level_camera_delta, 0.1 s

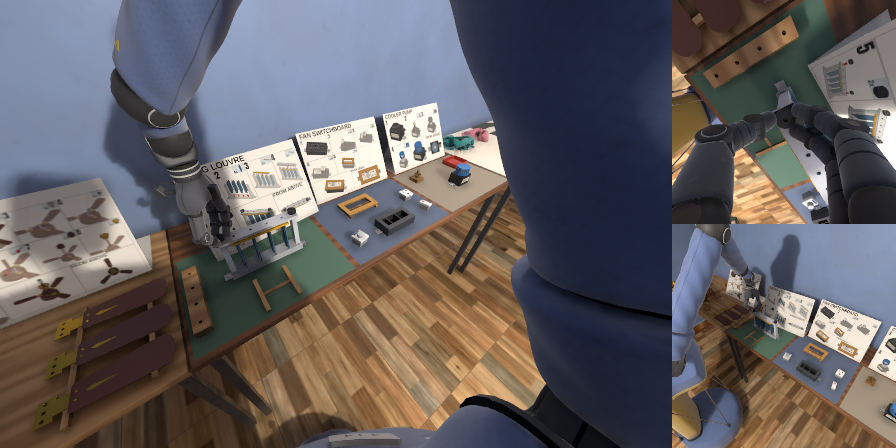R -316 417 427, 0 100 0, -5 0 100, 17, tips 0 -21 176, 15 19 177, -15 18 177. Base. Camera 589, 0 66 75, 100 0 0

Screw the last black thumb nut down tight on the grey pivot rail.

R498499501500544500484t500509497i500495498m500496498 B500500500
